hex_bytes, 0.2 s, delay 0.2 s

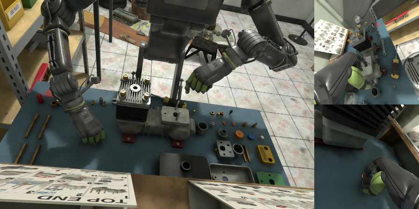R -111 666 396, 1 100 -2, 76 -2 -65, 9, tips 17 27 107, 18 58 108, 6 43 73, -10 40 65, -21 39 59. L 233 480 519, 0 100 0, 95 0 30, 39, tips 15 -10 124, 15 -84 125, 7 -43 74, -10 -40 66, -21 -39 60. Base. Camera 662, 13 74 66, 98 -18 0

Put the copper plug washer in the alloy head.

7FD807754800800800F438008008008008008008008007F18008007F2800800800800800800800800800975800800800800800800800800800800800800800800800800800800
